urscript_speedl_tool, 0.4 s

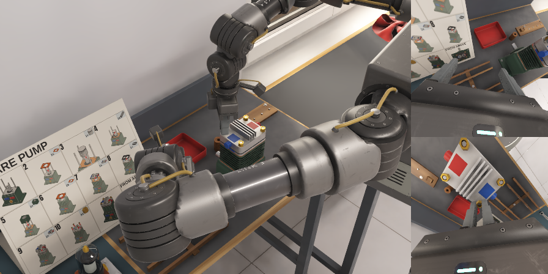R 53 910 1035, 0 100 0, 13 0 -99, 12. L -91 931 897, -10 75 66, 99 0 15, 94. Camera 1128, 0 67 74, 100 0 0

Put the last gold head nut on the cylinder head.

speedl(in_tool([0.000, 0.000, 0.000, 0.00, 0.00, 0.54]), a=5) # right
rq_move(234) # right
speedl(in_tool([0.000, 0.000, 0.000, 0.00, 0.00, 0.00]), a=5) # left
rq_move(37) # left
